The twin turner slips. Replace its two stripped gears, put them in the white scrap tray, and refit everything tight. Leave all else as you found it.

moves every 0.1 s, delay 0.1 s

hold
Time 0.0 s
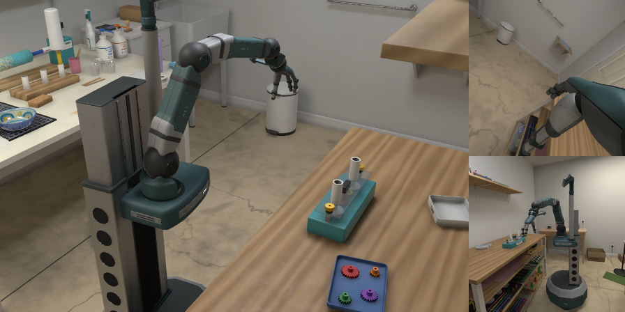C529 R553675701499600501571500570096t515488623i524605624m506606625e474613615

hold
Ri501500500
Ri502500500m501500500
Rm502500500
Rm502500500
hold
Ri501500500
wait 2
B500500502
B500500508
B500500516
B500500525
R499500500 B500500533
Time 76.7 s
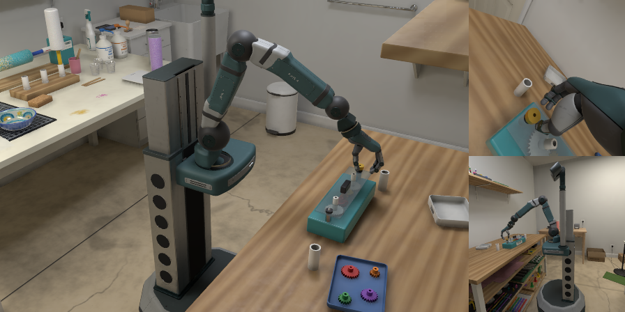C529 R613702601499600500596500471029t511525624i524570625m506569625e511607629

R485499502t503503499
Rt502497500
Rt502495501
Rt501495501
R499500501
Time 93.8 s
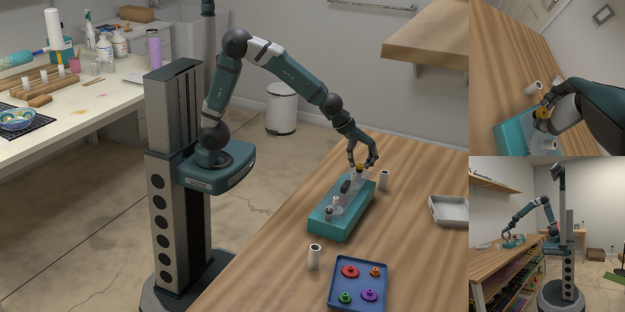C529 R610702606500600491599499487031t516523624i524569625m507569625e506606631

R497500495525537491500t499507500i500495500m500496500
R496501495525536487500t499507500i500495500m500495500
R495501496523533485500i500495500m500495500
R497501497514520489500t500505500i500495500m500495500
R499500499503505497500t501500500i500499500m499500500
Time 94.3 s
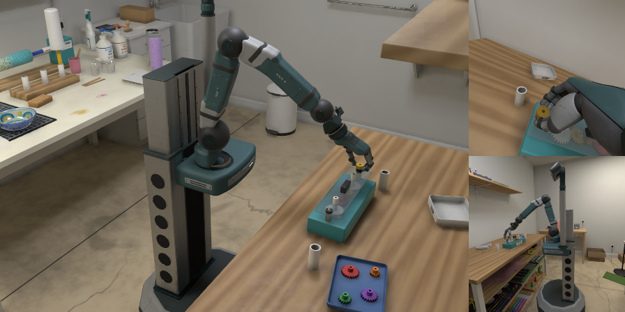C529 R610702606523594525575500433024t515527625i524567625m507567625e503605631

R502499500493490506500t501505498i499498499m500498499
R503498501486479512500t501510497i499496499m500496498
R503498502482473512500t501514496i499494498m500494498
R503498503480471510500
R503498504480470508500i499493499
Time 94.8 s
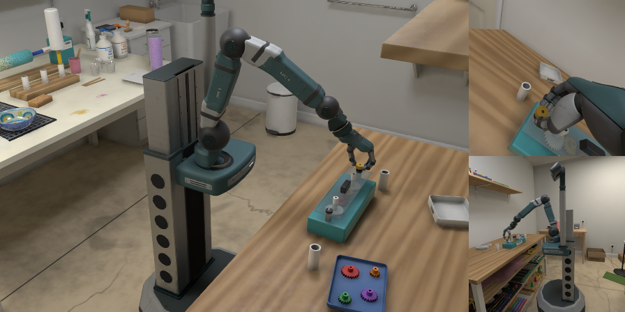C529 R610701605508599513588499453021t516529624i524566625m506565625e505606630

R502498505480470507500t500513497i499493499
R501499505479470504500
R500499505478470501500i499494498
R499499505477471499500
R498500505478474497500
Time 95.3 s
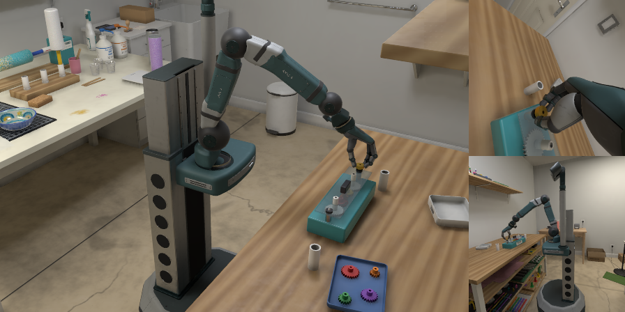C529 R610701606502597476600499507020t516529624i524565625m506564625e506606631

R499500503486484498500
hold
R501500501499499500500
Rt498513496
hold
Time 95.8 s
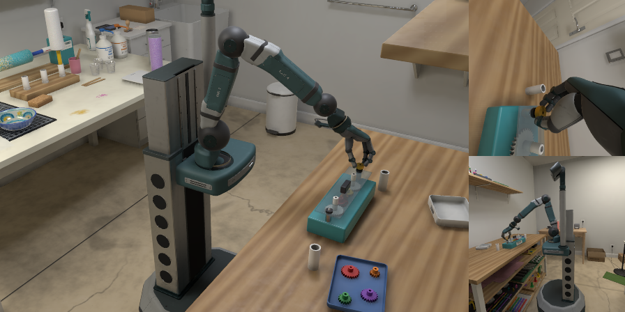C529 R610701606511591461596500527020t516529625i524565625m506564624e504605632

Rt499510497i499496499m500498499
R500501500501501501500t500503499i500499500m500499500
R500502500503503501500t501499500i500501500m500501500
R501501498513515502500t501497500i500504500m500503500
R502501496522527503500t501496500i500506500m500505500
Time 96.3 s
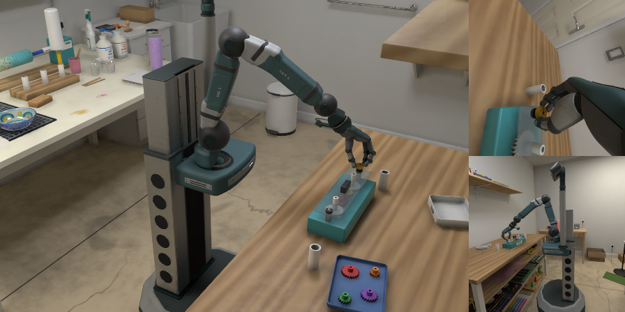C529 R610701606510592462597500525022t515528625i524565625m506564624e504605632

R502501494527534501500t500494500i500507500m500507500
R500499494527537498500t500496500i500503500m500506501
R498499494526537494500t499498500i500501500m500503501
R497500495525537491500t499507500i500496500m500496501
R496501495525536487500t499507500i500496500
